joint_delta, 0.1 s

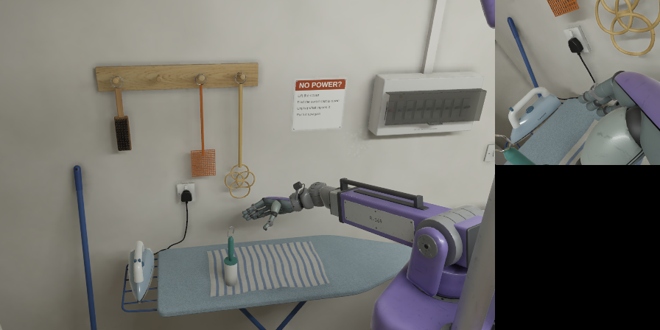R joints 21 75 31 72 -56 -18, 655 -19 964, 17 88 -45, 97 -22 -6, 93, tips 15 -10 122, 21 103 119, 4 105 123, -13 105 119, -28 102 98. Torso joints 684. Camera -124 971 1765, 58 -70 -43, -77 -64 1

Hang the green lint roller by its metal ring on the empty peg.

R494462503563497418500t500500500
